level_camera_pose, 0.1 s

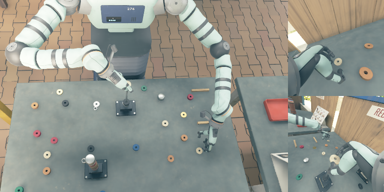R 18 878 468, 38 88 27, 58 0 -81, 16, tips 14 19 91, 14 58 92, 5 37 56. L 376 1104 291, -45 88 -12, -26 0 97, 29, tips 13 -11 91, 13 -68 91, 5 -36 62. Base. Camera 1142, 9 90 43, 100 -10 0
R504719367538588527558500419016t500500500i500500500m500500500 L594776323455588488474500597029t500500500i500500500m500500500 B500500500

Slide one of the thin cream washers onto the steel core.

R505720367538588527558500419013t499501499i501496499 Lt499500500m500500499
